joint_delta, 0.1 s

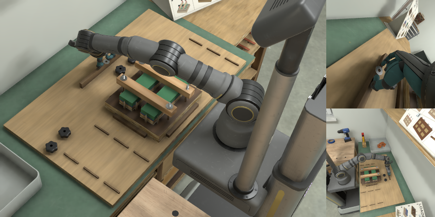R joints -22 64 -22 53 -17 73 107, 604 1 41, 1 1 -100, 0 -100 -1, 21, tips 14 17 91, 14 63 91, 5 37 62. Torso joints 495. Base. Camera -244 928 1326, 34 -53 -78, -80 -59 6

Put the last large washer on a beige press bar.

R500502500499500500501490t500505500i501489501m500500500 B500500500
